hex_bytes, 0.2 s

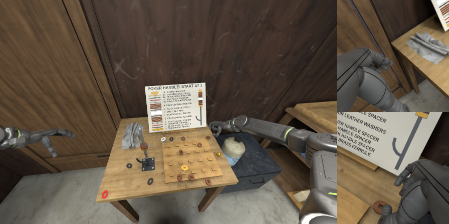R 281 562 492, -43 90 -10, -25 -1 97, 24, tips 14 14 91, 14 64 91, 5 37 62, -9 34 56, -18 33 50. L -458 419 296, 34 94 -2, -5 0 -100, 81, tips 13 10 103, 18 -89 104, 3 -90 105, -11 -90 102, -24 -88 86. Base. Camera 621, 0 62 78, 100 0 0

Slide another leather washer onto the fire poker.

7A980A87D8068007F8B55800800800800800800800800800800800800800800800800800800800800800000800800800800800800800800800800800800800800800800800800
